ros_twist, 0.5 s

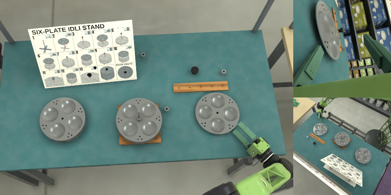R 1066 26 59, -4 100 -6, 0 6 100, 92. Base. Camera 502 -48 1497, 23 27 -93, 79 -62 1

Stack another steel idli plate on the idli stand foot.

twist: {linear: {x: -0.002, y: 0.057, z: -0.001}, angular: {x: 0.00, y: 0.00, z: 0.00}}
gripper: {position: 0.092}
cmd_vel: {linear: {x: 0.000, y: 0.000}, angular: {z: 0.000}}
